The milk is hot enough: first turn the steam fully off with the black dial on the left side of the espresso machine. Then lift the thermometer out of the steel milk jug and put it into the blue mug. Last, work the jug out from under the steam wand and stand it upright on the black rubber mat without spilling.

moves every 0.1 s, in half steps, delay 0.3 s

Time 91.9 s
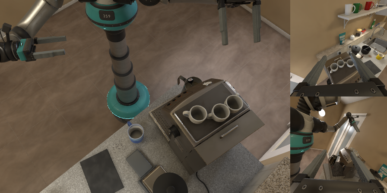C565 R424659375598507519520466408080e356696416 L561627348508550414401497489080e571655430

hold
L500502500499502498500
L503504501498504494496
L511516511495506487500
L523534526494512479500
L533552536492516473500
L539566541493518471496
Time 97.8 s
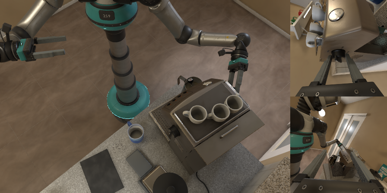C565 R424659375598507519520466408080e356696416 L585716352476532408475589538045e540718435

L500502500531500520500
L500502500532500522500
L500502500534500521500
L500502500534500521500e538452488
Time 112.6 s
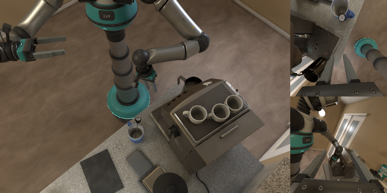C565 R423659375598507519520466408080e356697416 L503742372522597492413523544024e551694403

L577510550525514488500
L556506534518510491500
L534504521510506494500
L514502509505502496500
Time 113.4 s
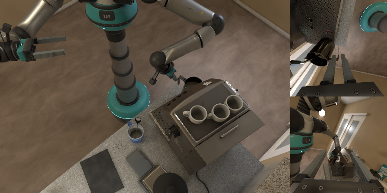C565 R424659375598507519520466408080e356697416 L529746389537592516424520562017e564679413

L505512502
L510524505
L520542507
L525556510
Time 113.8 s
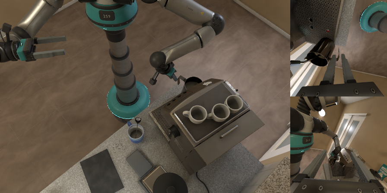C565 R424659375598507519520466408080e356697416 L529747389537592515424520562017e564679413

L526562512
L524560512500500500500
L521552511
L517542506
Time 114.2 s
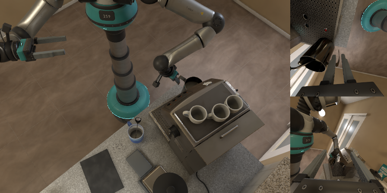C565 R424659375598507519520466408080e356697416 L533757391537591516424520562017e564680416

L512532504
L508524505
L505514502
hold
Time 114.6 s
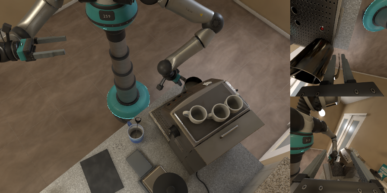C565 R424659375598507519520466408080e356697416 L538768393537591516424520562017e564682418

hold
L500498500500500500483
hold
L500500500
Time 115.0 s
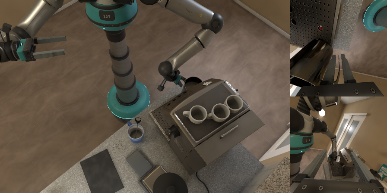C565 R424659375598507519520466408080e356697416 L539770393537591516424520562017e564683418

hold
hold
hold
hold
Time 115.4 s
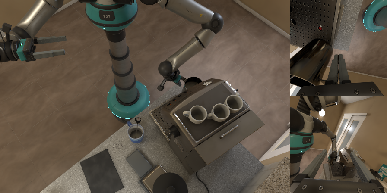C565 R424659375598507519520466408080e356697416 L539770393537592516424520562003e564683418

L500494500
L500488500
L502482499
L501480497
